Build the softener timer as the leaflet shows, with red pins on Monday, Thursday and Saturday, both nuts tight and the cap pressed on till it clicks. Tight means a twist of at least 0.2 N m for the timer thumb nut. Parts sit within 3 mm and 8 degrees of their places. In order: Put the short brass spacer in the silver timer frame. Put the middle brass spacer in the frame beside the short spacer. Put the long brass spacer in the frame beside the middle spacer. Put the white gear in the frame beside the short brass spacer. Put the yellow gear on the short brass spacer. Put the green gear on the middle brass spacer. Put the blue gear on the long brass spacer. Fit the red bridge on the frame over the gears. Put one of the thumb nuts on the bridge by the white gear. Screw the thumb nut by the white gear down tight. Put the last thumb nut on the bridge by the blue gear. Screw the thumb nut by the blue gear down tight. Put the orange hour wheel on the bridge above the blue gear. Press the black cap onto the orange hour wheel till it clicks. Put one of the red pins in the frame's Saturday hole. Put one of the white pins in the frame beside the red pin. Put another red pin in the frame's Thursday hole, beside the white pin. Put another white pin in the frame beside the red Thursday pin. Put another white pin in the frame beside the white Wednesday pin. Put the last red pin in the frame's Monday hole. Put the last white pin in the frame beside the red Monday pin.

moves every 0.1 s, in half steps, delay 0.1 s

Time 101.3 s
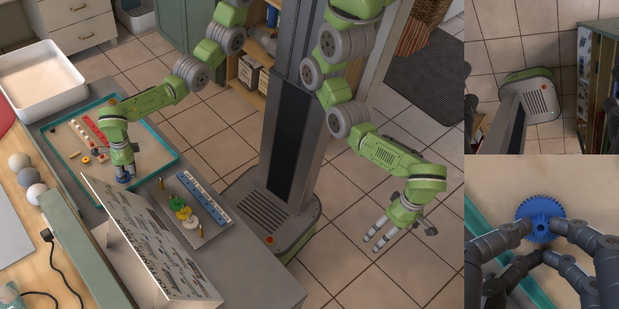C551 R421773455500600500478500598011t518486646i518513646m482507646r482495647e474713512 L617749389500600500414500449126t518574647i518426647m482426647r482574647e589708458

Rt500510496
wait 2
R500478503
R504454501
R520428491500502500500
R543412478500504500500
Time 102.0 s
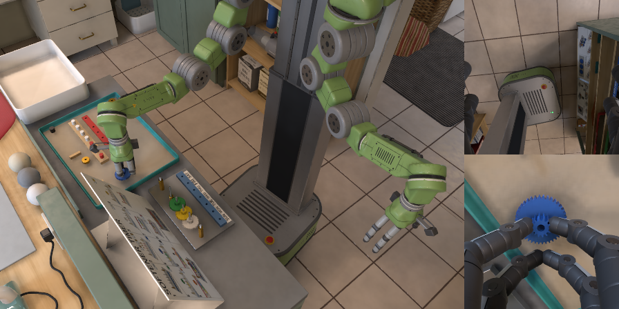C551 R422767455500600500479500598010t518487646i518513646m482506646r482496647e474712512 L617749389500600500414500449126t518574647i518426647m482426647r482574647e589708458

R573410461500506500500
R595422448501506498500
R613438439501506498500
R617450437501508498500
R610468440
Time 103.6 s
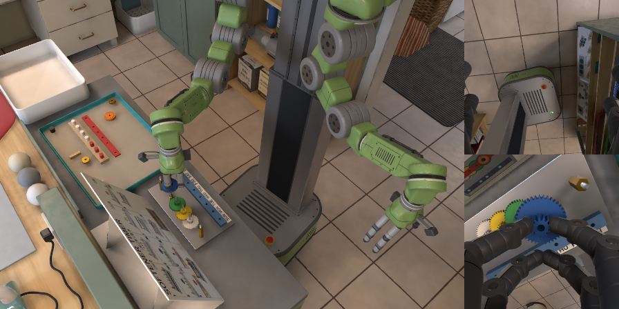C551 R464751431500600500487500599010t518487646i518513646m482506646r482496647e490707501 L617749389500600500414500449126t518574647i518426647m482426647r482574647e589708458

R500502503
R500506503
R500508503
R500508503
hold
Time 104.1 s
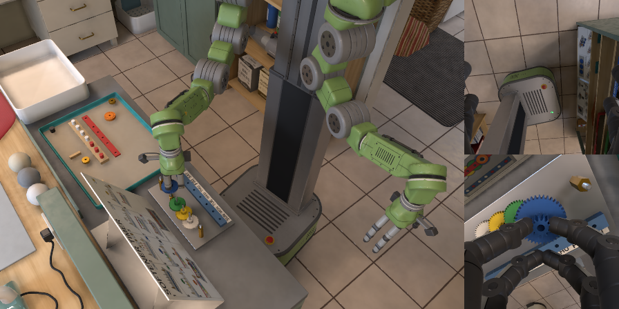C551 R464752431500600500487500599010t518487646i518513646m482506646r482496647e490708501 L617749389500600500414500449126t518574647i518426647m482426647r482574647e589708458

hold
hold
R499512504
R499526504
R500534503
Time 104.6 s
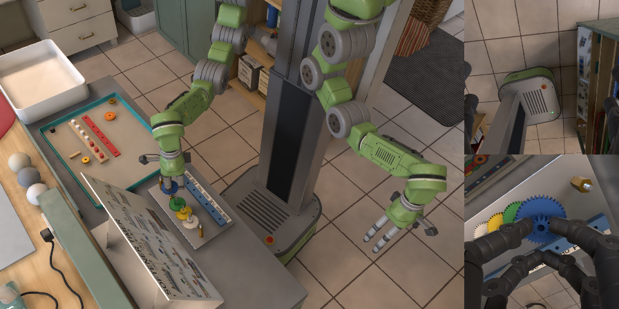C551 R464754431500600500487500599010t518487646i518513646m482506646r482496647e490708502 L617749389500600500414500449126t518574647i518426647m482426647r482574647e589708458

R499534502
R500532503
R500526503
R500520503
R500516503
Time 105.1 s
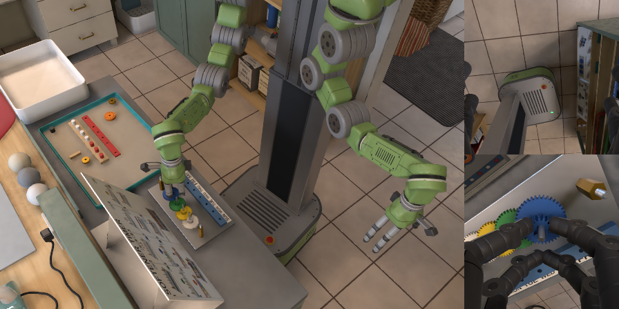C551 R464762431500600500487500599010t518487646i518513646m482506646r482496647e490712502 L617749389500600500414500449126t518574647i518426647m482426647r482574647e589708458

hold
R500502503
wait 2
Rt500507498i500487495m500489495r500513494
R500498503t500503499i500495498m500496498r500505498
Rt500499500i500501500m500501500r500499500
R500496503t500499500m500501500r500499500
R500480503t500498500i500502500m500501500r500498500
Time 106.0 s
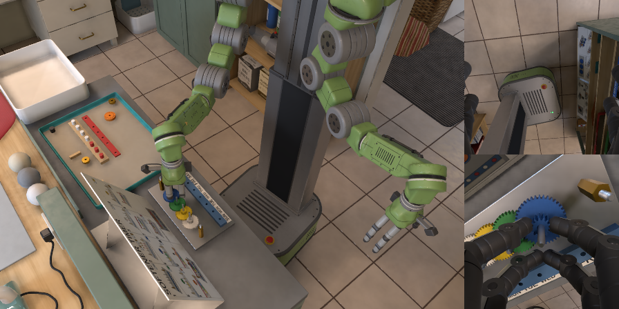C551 R464764431500600500487500599013t518485646i518514646m482508647r482494647e490713503 L617749389500600500414500449126t518574647i518426647m482426647r482574647e589708458

R500464503t500498500i500502500m500502500r500498500
R500456503t500494500i500506500m500507500r500493500
R499462504t500493500i500507500m500512500r500486500
R500476503t500496500i500504500
hold
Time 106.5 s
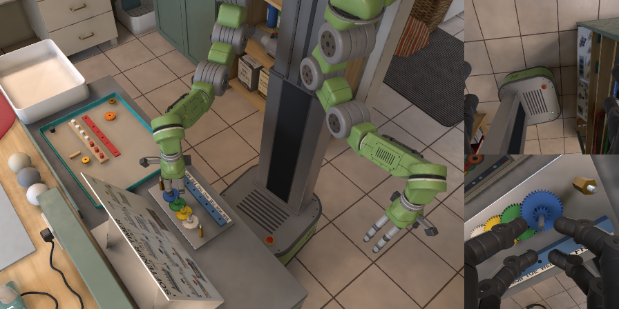C551 R464756431500600499487501599026t518479647i518520646m482516646r482485647e490710502 L617749389500600500414500449126t518574647i518426647m482426647r482574647e589708458

Rt500501500
hold
Rm500501500r500499500
Rt500493503i500508503m500508503r500492502
Rt500476505i500525505m500525505r500475504
Rt500459502i500542502m500542502r500458502
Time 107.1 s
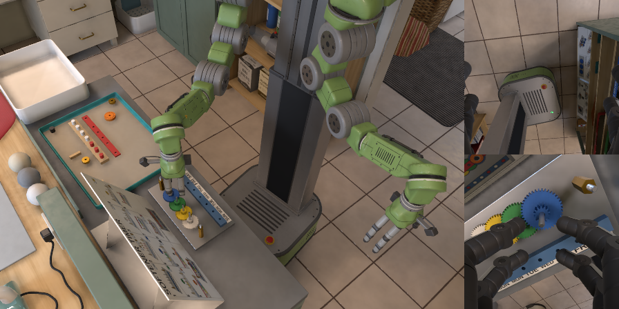C551 R464756431500600500487500599033t518475648i518525648m482525648r482476648e490710502 L617749389500600500414500449126t518574647i518426647m482426647r482574647e589708458

Rt500459498i500544497m500544497r500455497
Rt500469495i500532495m500532495r500468495
Rt500483496
hold
hold
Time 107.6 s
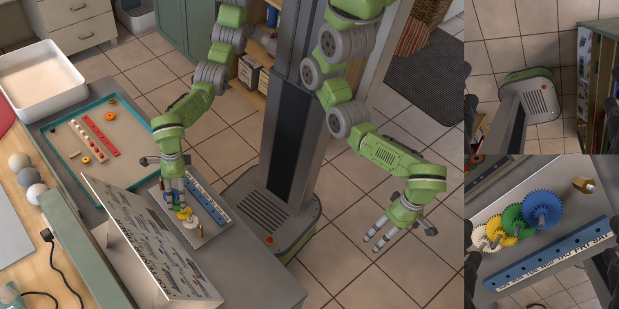C551 R464756431500600500487500599126t518426647i518573647m482573647r482427647e490710502 L617749389500600500414500449126t518574647i518426647m482426647r482574647e589708458

R499496504t500502500i500499500r500501500
R499482504t500513500i500494500m500494500r500507500
R498468506500502500500t500513500i500488500m500488500r500512500
R486462517500504500500t500511500i500489500r500512500
R472466534501510498500t500507500i500489500m500490500r500511500
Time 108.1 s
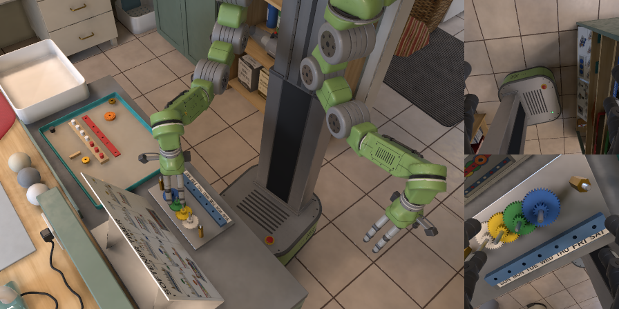C551 R464752431500600500488500599112t518437647i518565647m482565647r482436647e490708502 L617749389500600500414500449126t518574647i518426647m482426647r482574647e589708458

R450478560500516497500t500506500i500489500m500489500r500511500
R431488580500522497500t500505500i500489500m500489500r500512500
R418500596501528496500t500505500i500489500m500489500r500511500
R414506600502534494500t500506500i500490500m500490500r500505500e476496552 Le501502498
R414514600501538493500t500507500i500496500m500496500r500505500
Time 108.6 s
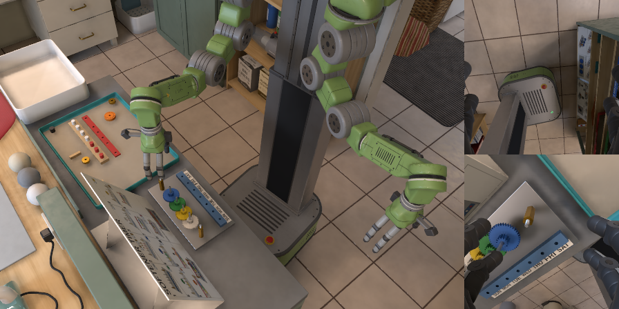C551 R448748449502600499506501600088t518446647i518549647m482550647r482452647e486707511 L617749389500600500414500449126t518574647i518426647m482426647r482574647e589708458

R414516600499542494500t500508500i500496500m500496500
R414520600499542494500t500498500i500497500r500503500
R414520600499542494500t500502500i500490499m500490499r500510499
R415524599499542494500i500499500m500498500r500501500
R415526599500542497500t500506500
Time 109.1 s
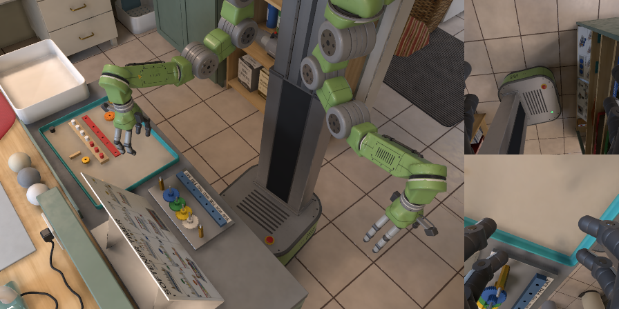C551 R426753474508600496542501591074t518451647i518541647m482542647r482459646e479710523 L617749389500600500414500449126t518574647i518426647m482426647r482574647e589708458

R417528597500540497500i500497500m500496500r500503500
R420532597498536496500t500501500i500502500m500502500r500498500
R426536589497530497500t500502500i500497500m500497500r500503500
R435540578498526499500t500501500i500504500m500504500r500497500
R450542560499518502500
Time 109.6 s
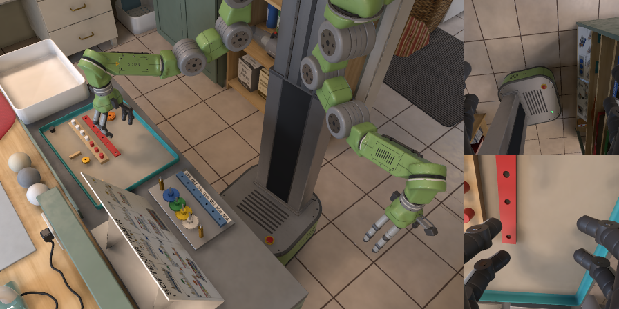C551 R406761498510599491569500573069t518456647i518541647m482541647r482459647e470713531 L617749389500600500414500449126t518574647i518426647m482426647r482574647e589708458

R467544541499512502500r500497500
R484538520
R498530506
R502514501
R503504500
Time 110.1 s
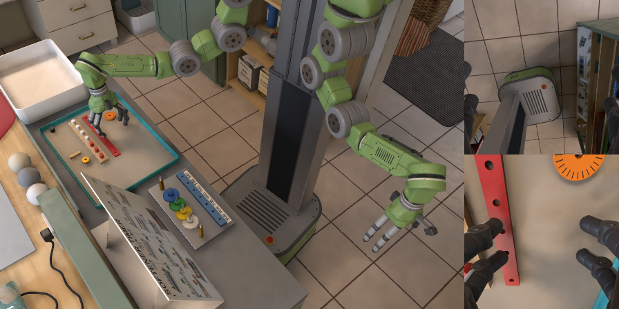C551 R399771505509599489574500567072t518456647i518544647m482544647r482456647e466716535 L617748389500600500414500449126t518574647i518426647m482426647r482574647e589708458

hold
R502500501
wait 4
R502500501
hold
hold
hold
R500506500e497514497
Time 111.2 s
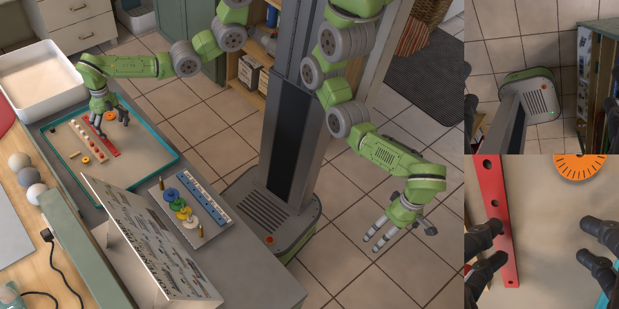C551 R399771505509599490574500567072t518456647i518544647m482544647r482456647e467717535 L617749389500600500414500449126t518574647i518426647m482426647r482574647e589708458

R500512500e498516499
R502510501e498510499
R502502501e500500500
Re500500500
hold
hold
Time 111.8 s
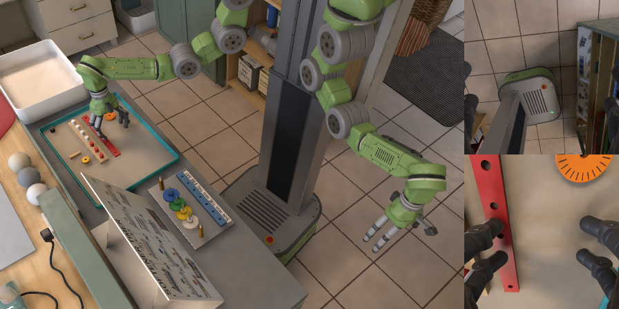C551 R399773504509599489574501567072t518456647i518544647m482544647r482456647e467719534 L617749389500600500414500449126t518574647i518426647m482426647r482574647e589709457

R503500503
R508502506t500500499
R512502510
R516502515
R519500518
R519500518
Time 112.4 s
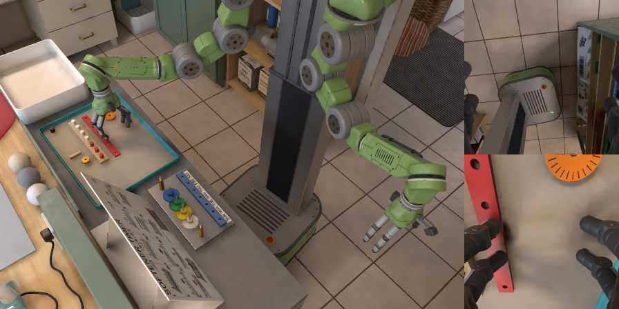C551 R401774506509599489574501567073t518455646i518544647m482544647r482456647e469720536 L617749389500600500414500449126t518574647i518426647m482426647r482574647e589709457

R520500516
R517498514
R514498511t500500501
R508500509
R505500507
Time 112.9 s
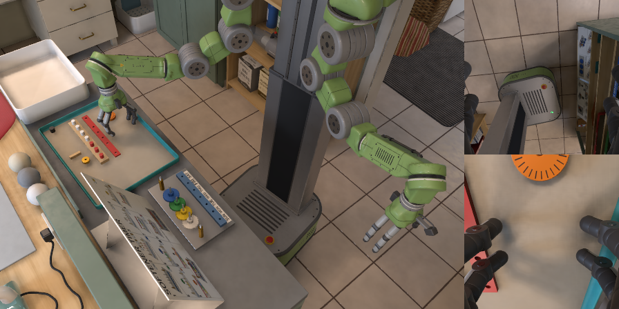C551 R406774509509599489574501567072t518456646i518544647m482544647r482456647e474722538 L617749389500600500414500449126t518574647i518426647m482426647r482574647e589709457

hold
hold
hold
R500484500t500505493i500495492m500495492r500505492
R499470502t500509489i500489485m500489485r500511485
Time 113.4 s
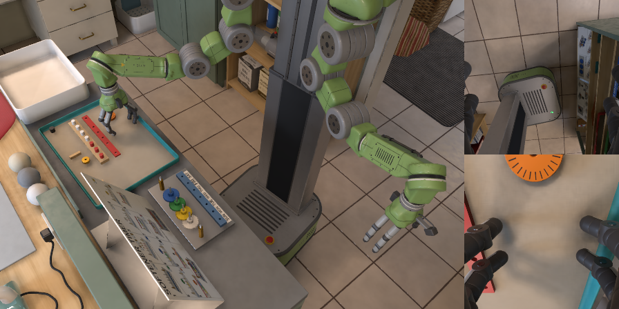C551 R406774510509599490574500567072t518456647i518544647m482544647r482456646e474722538 L617749389500600500414500449126t518574647i518426647m482426647r482574647e589709457

R491466498502502501500t500511485i500489485m500489485r500511485
R481474492505502504500t500510489i500490490m500490490r500511490
R461492482509502508500t500507494i500491496m500491496r500509496
R448512476514504511500i500497499m500497499r500503499
R451530478514504511500t500503500i500496500m500496500r500504500
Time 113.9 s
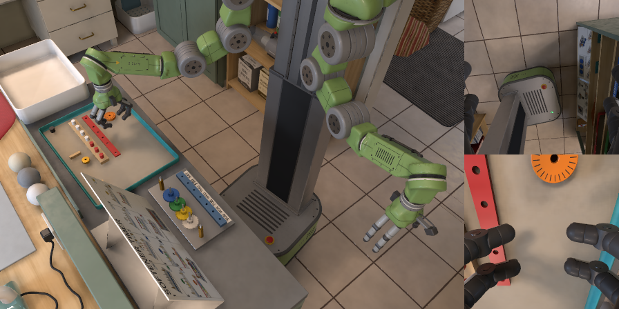C551 R400768508505600494575500566040t518471631i518527631m482527631r482473630e470719536 L617749390500600500414500449126t518574647i518426647m482426647r482574647e589709457

R466538485510502510500t500500502i500499500m500499500r500501500
R485536496t500498502i500493499m500493499r500507499
R497526500t500503499i500499500m500499500r500501500
Rt500504497i500497499m500497499r500503499
R503504503t500504498i500502500m500502500r500498500
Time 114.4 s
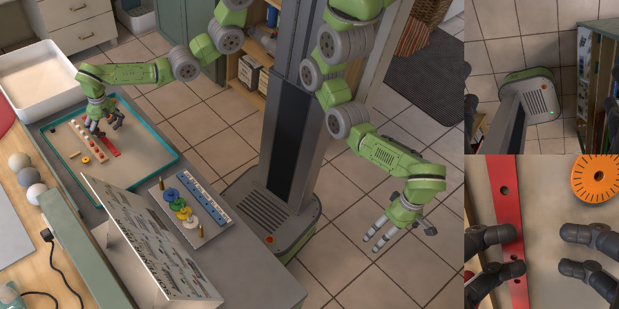C551 R394777505500600500576500565034t518473632i518523630m482523630r482477630e466720532 L617748389500600500414500449126t518574647i518426647m482426647r482574647e589709457

hold
Rr500498501
R500496500t500497501i500504501m500504501r500496501
R500482500t500492501i500509502m500509502r500491502
R502464501t500489506i500514509m500514509r500486509
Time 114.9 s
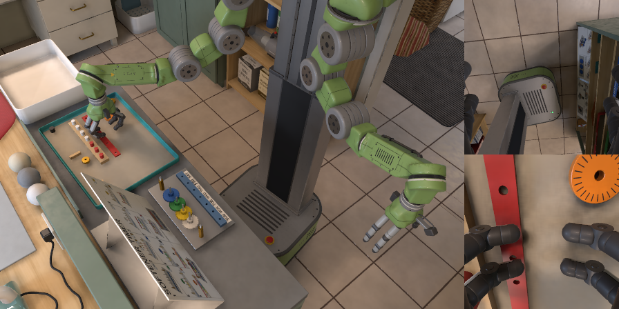C551 R394776505500600500576500565036t518474631i518526630m482526631r482474631e466720532 L617749389500600500414500449126t518574647i518426647m482426647r482574647e589709457

R509456502495500496500t500486513i500513514m500513514r500487514
R516460503489498491500t500488514
R523478500486496486500i500506508m500507508r500493508
R526496500486496486500
R520514501490498490500
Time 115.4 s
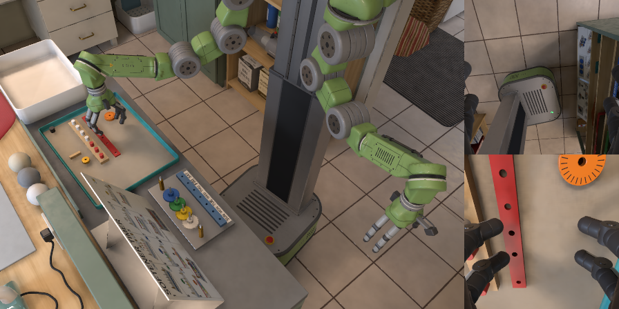C551 R397768505506600493575500566070t518457646i518542645m482543646r482457646e466717533 L617749389500600500414500449126t518574647i518426647m482426647r482574647e589709457

R509520502
R502514501t500499500
R502506501
hold
hold
R502506501
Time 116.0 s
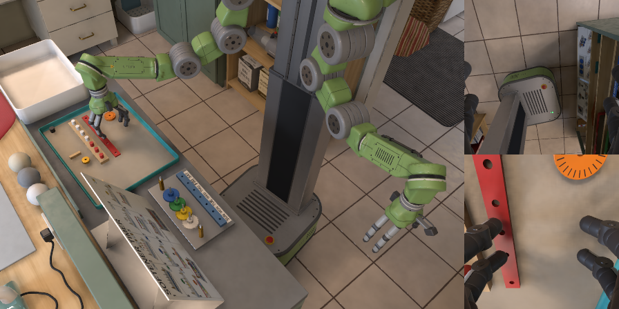C551 R399772504509599490574500567072t518456647i518544646m482545646r482455647e466719534 L617749389500600500414500449126t518574647i518426647m482426647r482574647e589709457

R500512503
R500510503
hold
hold
R505502504
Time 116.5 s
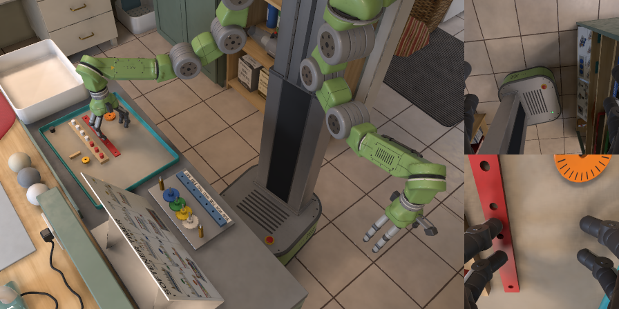C551 R399773504509599490574500567072t518456647i518544646m482545646r482455647e467719534 L617749389500600500414500449126t518574647i518426647m482426647r482574647e589709457

R509502508
R514502511
R516502515
R519502518t500502500
R521502519
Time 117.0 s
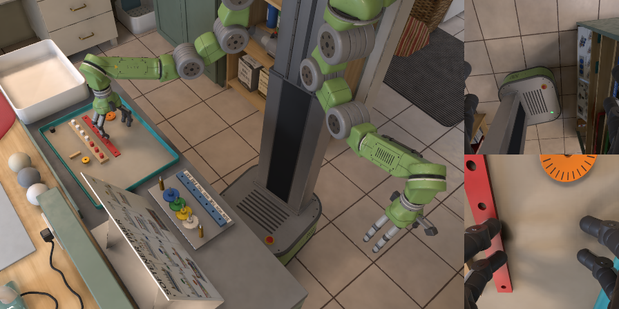C551 R402773506508599489574501567073t518455647i518544646m482545646r482455647e469720536 L617749389500600500414500449126t518574647i518426647m482426647r482574647e589709457

R520502516
R517498514
R514498511
R510500510
hold
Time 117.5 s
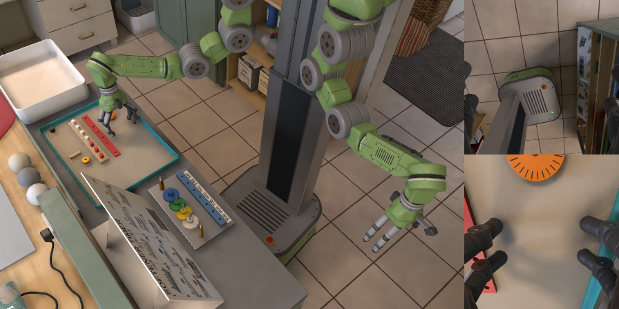C551 R406774510509599490574500567071t518456647i518544646m482545646r482455647e474722538 L617749389500600500414500449126t518574647i518426647m482426647r482574647e589709457

hold
hold
R502484501t500505493i500495492m500494493r500506493
R500470500t500509489i500489485m500489486r500511486
R493466497502500501500t500511485i500489485m500488485r500512485
R479474491505500504500t500510490i500490491m500490490r500510490
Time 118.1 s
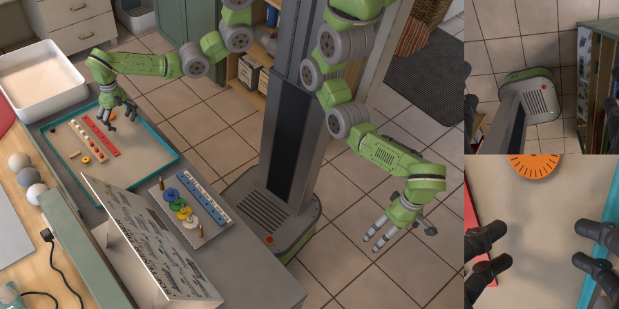C551 R406770510509599490574500567055t518464639i518535637m482535638r482465638e474721538 L617748389500600500414500449126t518574647i518426647m482426647r482574647e589709457

R460492483511502509500i500491497m500491496r500509496
R448512476514504511500i500497499m500497499r500503499
R452530477511504512500t500503499i500496499m500496499r500504499
R466538485508502509500t500500501
R484536495t500497502i500493498m500493498r500507498
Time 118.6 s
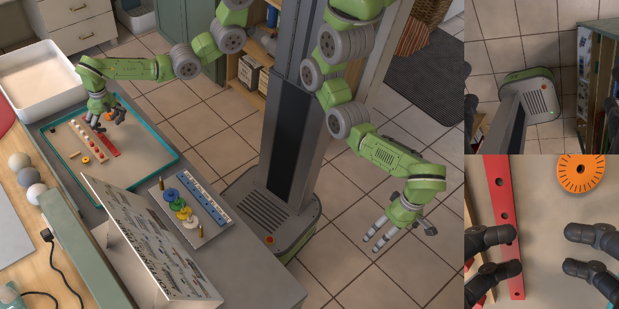C551 R395772505502600499576499565038t518472631i518526630m482526631r482474631e467719533 L617749389500600500414500449126t518574647i518426647m482426647r482574647e589709457

R497526500t500503499i500499500m500499500r500501500
R503514503i500498499m500497499r500503499
Rt500504498i500502501m500502501r500498501
hold
hold
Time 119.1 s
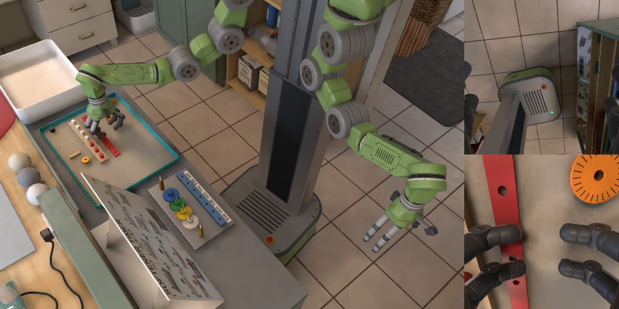C551 R394777505500600500576500565032t518475630i518523630m482523630r482477630e466720532 L617748390500600500414500449126t518574647i518426647m482426647r482574647e589709458

R500482500t500497500i500504500m500504500r500496500
R502464501t500492502i500509502m500509502r500491502
R507454501495500496500t500489507i500514509m500514509r500486509
R516458503489498491500t500486513i500513514m500513514r500487514
R524476502486496489500t500488514i500509512m500509512r500491512
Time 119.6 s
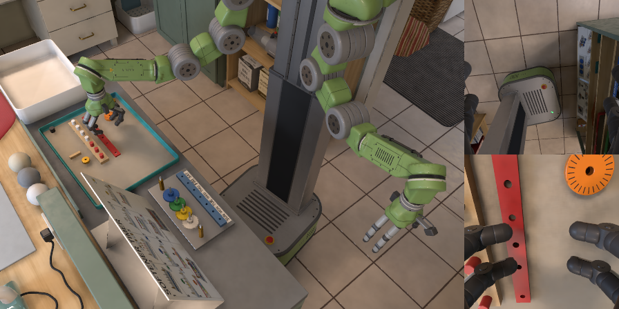C551 R395770505502600498576500565053t518466635i518535636m482535636r482465636e466719532 L617749389500600500414500449126t518574647i518426647m482426647r482574647e589709457

R527496501486496486500i500507508m500507508r500493508
R518514499490496490500
R507520501
R502516501
hold
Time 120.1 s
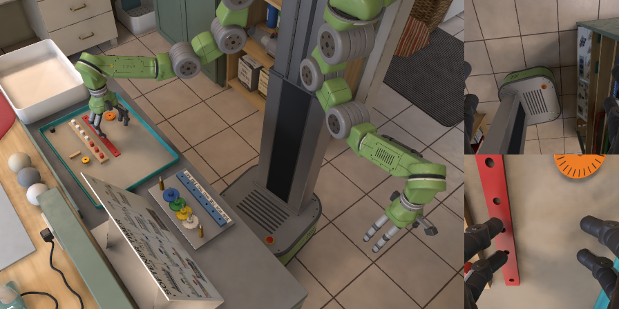C551 R399771504509599490574500568072t519456647i518544646m482544646r482456647e466718534 L617749389500600500414500449126t518574647i518426647m482426647r482574647e589709457

hold
hold
R503506503
R503514503
R503512503
hold
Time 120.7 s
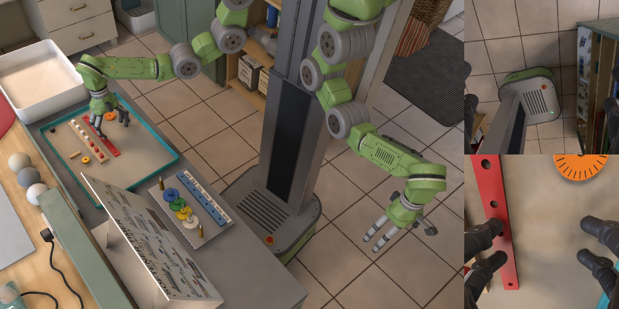C551 R400773504509599490574500567072t519456647i518544646m482544647r482456647e467719534 L617749389500600500414500449126t518574647i518426647m482426647r482574647e589709457

hold
R505500504
R508502506
R511502512
R516502515
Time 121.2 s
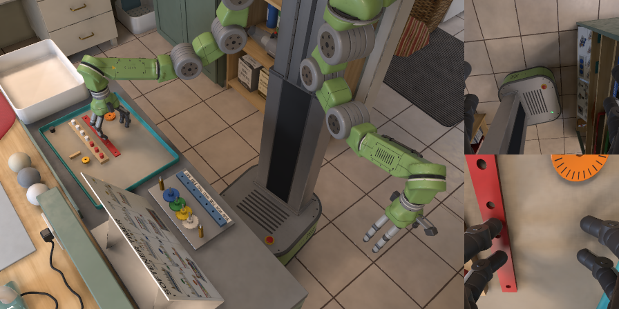C551 R400773505509599490574500567073t518455647i518544646m482544647r482456647e468720535 L617749389500600500414500449126t518574647i518426647m482426647r482574647e589709457

R519502518
R520500516
R520500516
R517500517
R513500513
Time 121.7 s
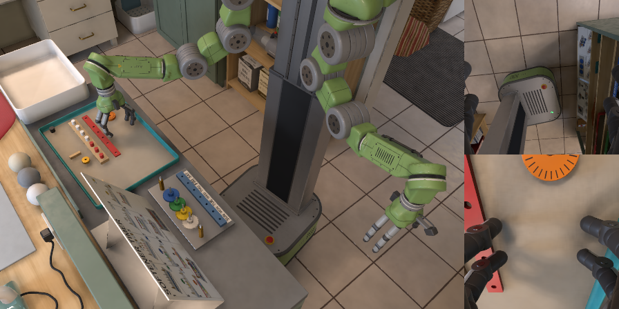C551 R405774508509599490574500567072t518456647i518544646m482544647r482456647e472722537 L617749389500600500414500449126t518574647i518426647m482426647r482574647e589709457

R508500509
R503498505
hold
hold
R502484501t500503497i500497497m500497497r500503497
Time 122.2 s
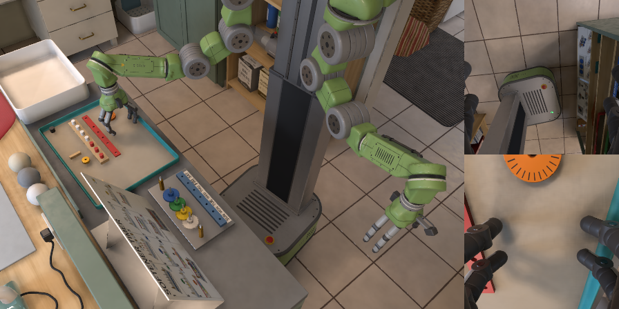C551 R406774510509599490574500567072t518456647i518544646m482544647r482456647e474722538 L617749389500600500414500449126t518574647i518426647m482426647r482574647e589709457

R500470500t500507491i500491489m500491489r500508489
R493466497503502503500t500510486i500488484m500488484r500512484
R479474491505502504500t500511487i500489487m500489487r500511487
R460492483509502508500t500509492i500490493m500490493r500510493
R446512475511504512500i500497498m500497498r500503498
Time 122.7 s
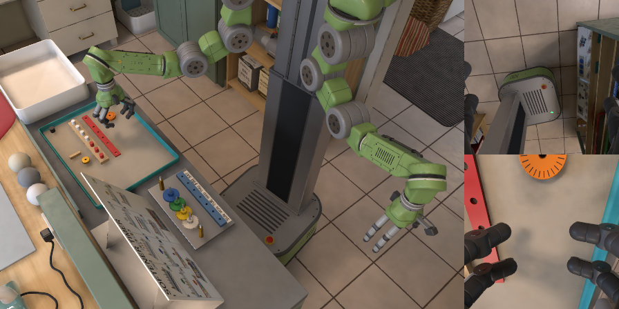C551 R403768509507599492575500567046t518468632i518530631m482531631r482469631e472719537 L617749389500600500414500449126t518574647i518426647m482426647r482574647e589709457

R453532478511504512500i500495500m500495500r500505500
R466540485510504510500t500503500
R484536495t500494504i500497499m500497499r500503499
R496526499t500499501i500493498m500492498r500508498
R503514503t500503499i500499500m500499500r500501500
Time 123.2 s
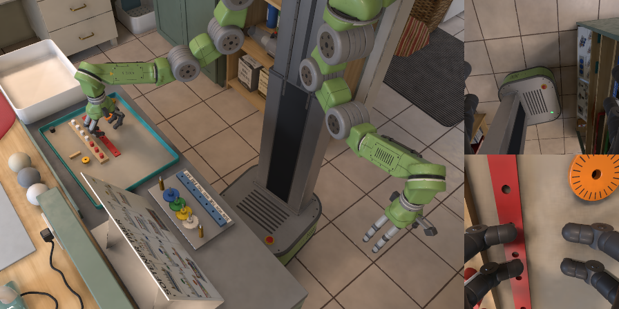C551 R394776505501600500576500565039t518470633i518525630m482525630r482475630e466720532 L617749389500600500414500449126t518574647i518426647m482426647r482574647e589709457

Ri500501501
Rm500503501
hold
R500496500t500498500i500504500m500504500r500496500
R502480501t500492501i500509502m500509502r500491502
